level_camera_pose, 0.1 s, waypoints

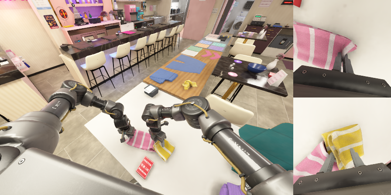R 92 708 260, 24 94 -24, 67 -35 -66, 49. L -123 736 316, 15 99 -3, -96 16 23, 7. Base. Head 15 45. Camera 754, 0 71 71, 100 0 0
R523677315524594476567465434049 L469684329515599497404516523007 B500500500 E500500

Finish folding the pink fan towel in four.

R522675316522595478568469433055 L469684329514599497404515523005 E501500
